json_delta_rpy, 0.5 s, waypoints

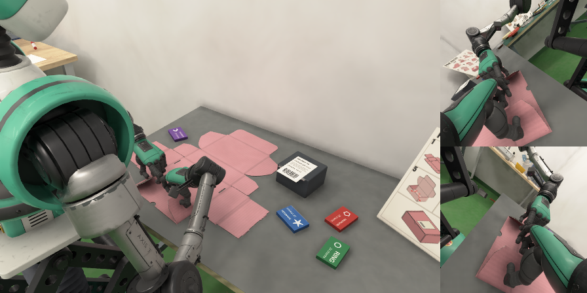R 332 -38 813, -1 18 -98, 1 98 18, 29, tips 15 16 107, 16 77 108, 6 43 74, -10 40 66, -21 39 60. L 334 71 813, -2 -20 -98, 1 98 -20, 29, tips 15 -16 107, 16 -77 107, 6 -44 74, -10 -40 66, -22 -39 59. Base. Camera -119 -643 1510, 61 56 -56, 68 -73 0

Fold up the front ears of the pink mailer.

{"right": {"position": {"x": -0.7, "y": 9.2, "z": -21.1}, "rotation": {"roll": 3.1, "pitch": 0.0, "yaw": 0.0}, "grip": 0.33, "thumb": {"thumb_x": 1.1, "thumb_y": -3.3, "thumb_z": -0.9}, "index": {"index_x": -0.6, "index_y": 3.7, "index_z": -1.0}, "middle": {"middle_x": 0.5, "middle_y": 0.0, "middle_z": 0.2}, "ring": {"ring_x": -0.1, "ring_y": 0.4, "ring_z": -0.6}, "little": {"little_x": 0.2, "little_y": 0.1, "little_z": -0.1}}, "left": {"position": {"x": -0.5, "y": -8.4, "z": -21.4}, "rotation": {"roll": -2.7, "pitch": 0.0, "yaw": 0.0}, "grip": 0.33, "thumb": {"thumb_x": 1.1, "thumb_y": 3.3, "thumb_z": -0.9}, "index": {"index_x": -1.0, "index_y": -3.2, "index_z": 0.0}, "middle": {"middle_x": 0.1, "middle_y": 0.5, "middle_z": -0.8}, "ring": {"ring_x": -0.1, "ring_y": 0.2, "ring_z": -0.6}, "little": {"little_x": 0.6, "little_y": -0.3, "little_z": -0.8}}, "base": {"forward": 0.1, "left": 0.0, "turn_left": 0.0}}
